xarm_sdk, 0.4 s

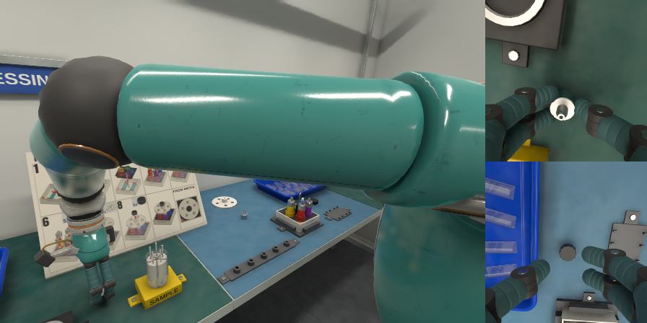R 504 -321 131, 0 1 -100, -99 -13 0, 29, tips 0 -24 146, 12 22 147, -12 22 147. L 486 487 24, -6 0 -100, 99 11 -6, 13, tips 0 15 144, 12 -15 146, -12 -16 146. Base. Camera 2 522 436, 74 -61 -28, -63 -78 5
right.set_servo_cartesian([504.3, -321.0, 131.2, -179.7, 0.3, -82.6])
right.set_gripper_position(193)
right.move_thumb(0.0, -23.5, 145.7)
right.move_index(11.5, 22.1, 146.7)
right.move_middle(-11.5, 22.4, 146.6)
left.set_servo_cartesian([485.7, 487.3, 24.0, -176.8, -0.1, 96.1])
left.set_gripper_position(88)
left.move_thumb(0.0, 14.7, 144.1)
left.move_index(11.5, -14.8, 145.5)
left.move_middle(-11.5, -16.2, 145.7)
base.move(0.0, 0.0, 0.0)

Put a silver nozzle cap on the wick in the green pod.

right.set_servo_cartesian([504.3, -321.1, 131.5, -179.7, 0.3, -82.6])
right.set_gripper_position(196)
right.move_thumb(0.0, -23.6, 145.7)
right.move_index(11.5, 22.1, 146.6)
left.set_servo_cartesian([486.8, 459.0, 111.8, -176.5, 0.1, 92.3])
left.set_gripper_position(0)
left.move_thumb(0.0, 4.7, 140.1)
left.move_index(11.5, -8.1, 143.1)
left.move_middle(-11.5, -7.5, 142.8)
